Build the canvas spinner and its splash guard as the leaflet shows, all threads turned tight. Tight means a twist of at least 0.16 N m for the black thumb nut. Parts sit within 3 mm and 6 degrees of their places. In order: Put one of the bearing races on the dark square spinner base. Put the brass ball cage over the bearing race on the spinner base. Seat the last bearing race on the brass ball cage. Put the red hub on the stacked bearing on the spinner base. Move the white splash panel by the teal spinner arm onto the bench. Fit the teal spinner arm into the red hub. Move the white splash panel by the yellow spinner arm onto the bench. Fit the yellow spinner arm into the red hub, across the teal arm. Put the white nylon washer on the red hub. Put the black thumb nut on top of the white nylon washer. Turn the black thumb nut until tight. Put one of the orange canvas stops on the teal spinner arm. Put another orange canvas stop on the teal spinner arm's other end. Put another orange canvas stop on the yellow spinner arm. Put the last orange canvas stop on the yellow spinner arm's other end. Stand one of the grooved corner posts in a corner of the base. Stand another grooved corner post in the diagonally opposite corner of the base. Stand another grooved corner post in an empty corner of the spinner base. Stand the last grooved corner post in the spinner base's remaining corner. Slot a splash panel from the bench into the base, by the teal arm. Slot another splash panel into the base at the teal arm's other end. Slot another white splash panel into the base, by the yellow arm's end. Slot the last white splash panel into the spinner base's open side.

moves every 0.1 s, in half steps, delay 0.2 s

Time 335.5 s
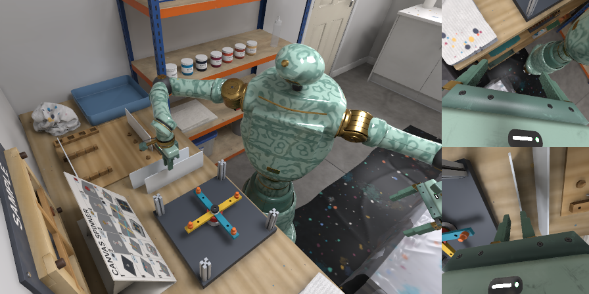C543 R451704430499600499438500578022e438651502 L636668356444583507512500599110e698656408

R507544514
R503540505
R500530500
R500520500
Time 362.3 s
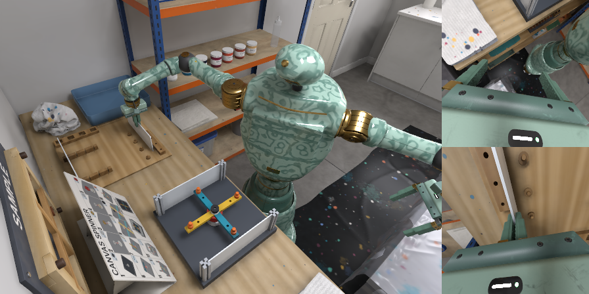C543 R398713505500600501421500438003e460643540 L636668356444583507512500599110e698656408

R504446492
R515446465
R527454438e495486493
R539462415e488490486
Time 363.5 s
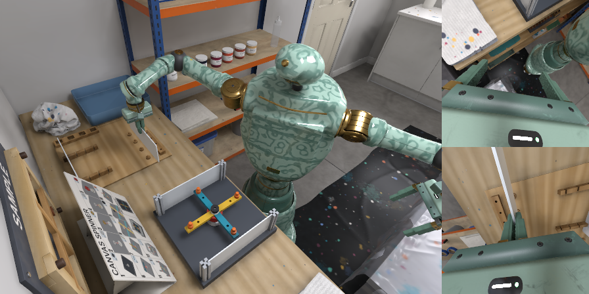C543 R417690463500600500421500438003e451636529 L636668356444583507512500599110e698656408

R544468402
R544470402
R543470400
R543474400e475540389
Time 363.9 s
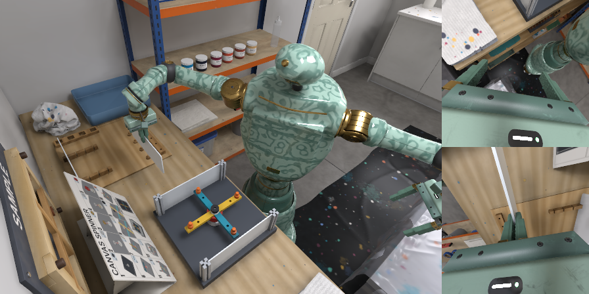C543 R426683442500600501421500438003e442642513 L636668356444583507512500599110e698656408

R545480399e485514394
R546486398498500501500e493496398
R546494398e500486405
R545498399e507480408
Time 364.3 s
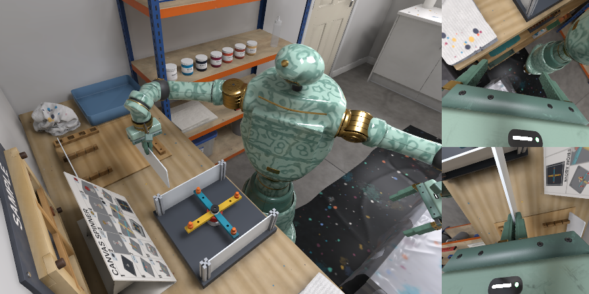C543 R436678420500600501422501438003e436651490 L636668356444583507512500599110e698656408

R545498399e514486403
R548500400
R546502398
R546502398
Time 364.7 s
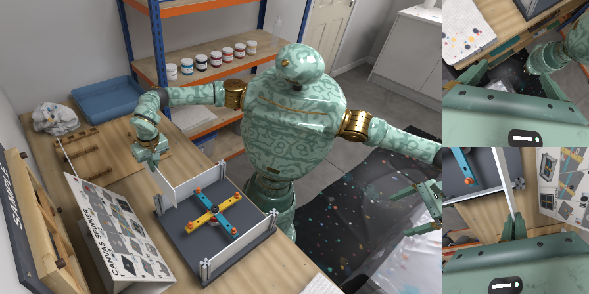C543 R445678398500600501422501438003e438647468 L636668356444583507512500599110e698656408

R545500399
R544500402497500499500
R544502405
R537504416
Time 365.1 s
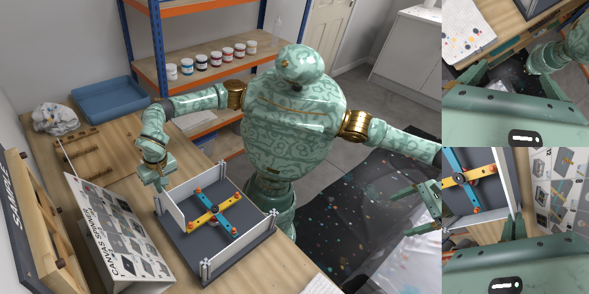C543 R455677376500600501422501438003e446646446 L636668356444583507512500599110e698656408

R530506431
R522508451
R513512467
R506510484
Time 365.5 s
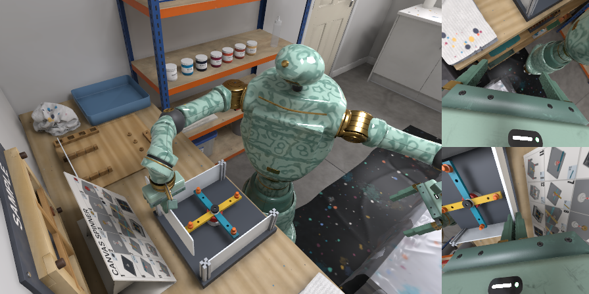C543 R463678359500600500422500438003e458645429 L636668356444583507512500599110e698656408

hold
hold
hold
hold
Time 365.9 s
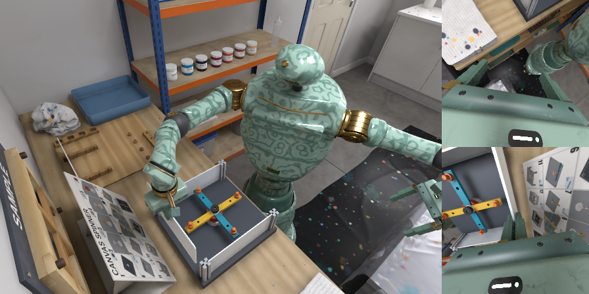C543 R464679355500600500422500438003e463646425 L636668356444583507512500599110e698656408

hold
R498500501
hold
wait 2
R507500507
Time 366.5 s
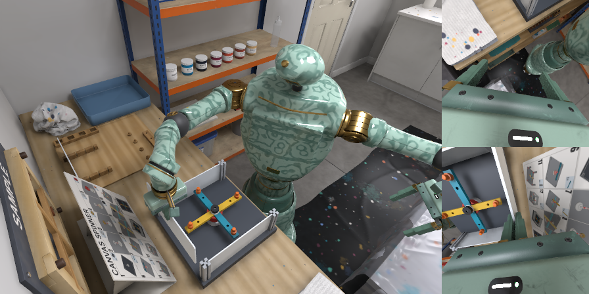C543 R464680355500600500422500438003e462646425 L636668356444583507512500599110e698656408

R513502513499500498500
R519502516
R521504517
R519508514
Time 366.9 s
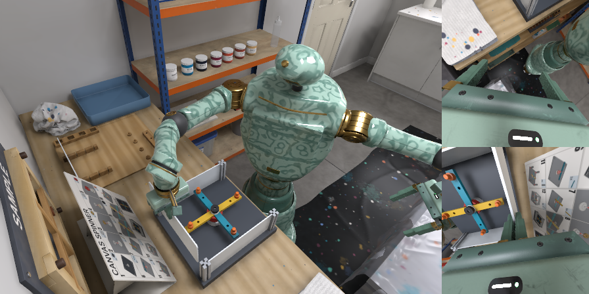C543 R466680357501600499421500438003e461647426 L636668356444583507512500599110e698656408

R512514511
R506516505
R502516503
R501512502
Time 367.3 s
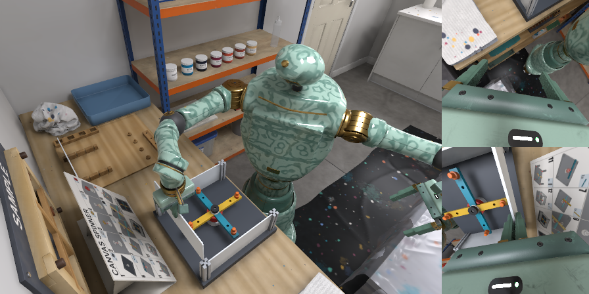C543 R469683359501600499422500438003e459648428 L636668356444583507512500599110e698656408

R500508500
hold
hold
hold
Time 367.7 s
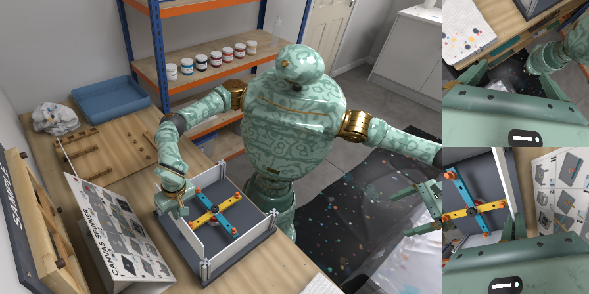C543 R470685359501600499422500438003e458650429 L636668356444583507512500599110e698656408

R499512503e501516502
R499526503
R501540502
R501550502
R501558502
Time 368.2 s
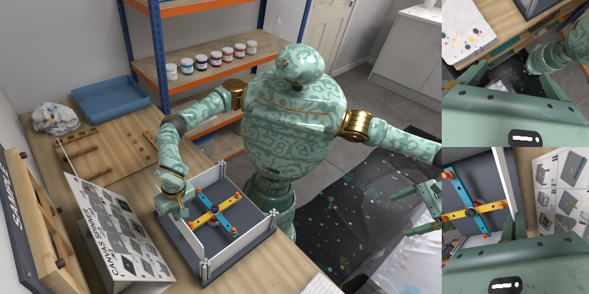C543 R470688359501600499422500438003e459653429 L636668356444583507512500599110e698656408

R501560502
R501556502
R501546502
R498532501
